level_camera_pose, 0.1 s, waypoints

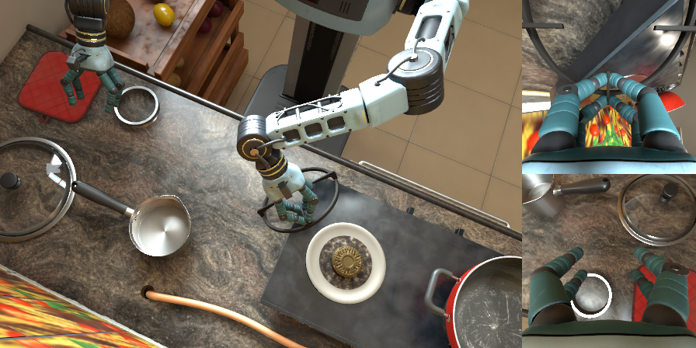R -347 900 481, -13 78 -61, -98 0 21, 66, tips 18 -42 131, 19 41 131, -19 41 131, -19 -41 131. L 126 911 228, 50 74 -45, 86 -33 40, 0, tips 19 6 131, 19 -8 131, -19 -8 131, -19 5 130. Camera 1041, 4 94 33, 100 -4 0
R413725370487578439402500521066t500500500i500500500m500500500r500500500 L532728307550574455586467540000t500500500i500500500m500500500r500500500

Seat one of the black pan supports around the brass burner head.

Rt500499500 L531727307550574455586467540000t500476485i500535475m500535475r500469477
